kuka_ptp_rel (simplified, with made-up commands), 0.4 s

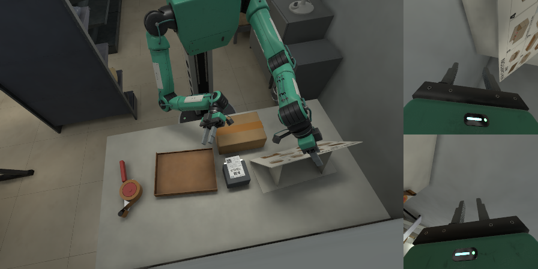R joints 25 10 -33 108 -55 -81 98, 671 -218 341, 82 -57 -6, 47 59 65, 28. L joints 70 -1 -40 48 0 -85 88, 894 136 360, 60 38 -71, -75 56 -35, 60. Torso joints 732. Base. Camera 1057 -328 1066, -50 12 -86, 34 94 -7

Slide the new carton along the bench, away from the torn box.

R: PTP_REL {A1 -6.37, A2 -8.17, A3 4.25, A4 -1.71, A5 11.92, A6 3.60, A7 13.49}
